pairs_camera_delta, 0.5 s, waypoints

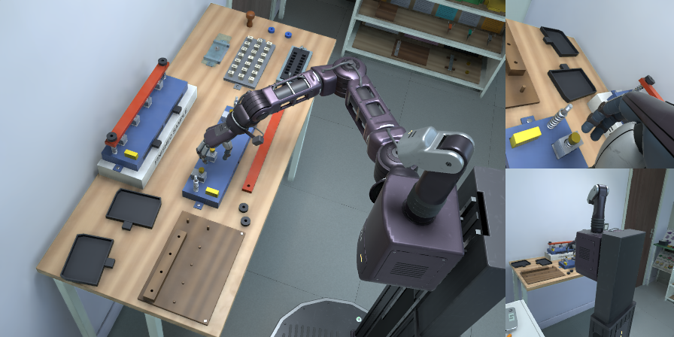R -102 -29 1463, -12 63 77, -97 10 -23, 40, tips 12 13 105, 20 65 105, 5 66 105, -9 34 55, -18 33 50. Base. Camera 1284, 8 -59 -80

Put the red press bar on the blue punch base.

position x=+134 y=-62 z=+134 rotation rx=-0.3 ry=+18.3 rz=+21.2 grip=+1 thumb thumb_x=+0 thumb_y=+0 thumb_z=+0 index index_x=+0 index_y=+0 index_z=+0 middle middle_x=+0 middle_y=+0 middle_z=+0 ring ring_x=+0 ring_y=+0 ring_z=+0 little little_x=+0 little_y=+0 little_z=+0 | base forward=+0 left=+0 turn_left=+0.0
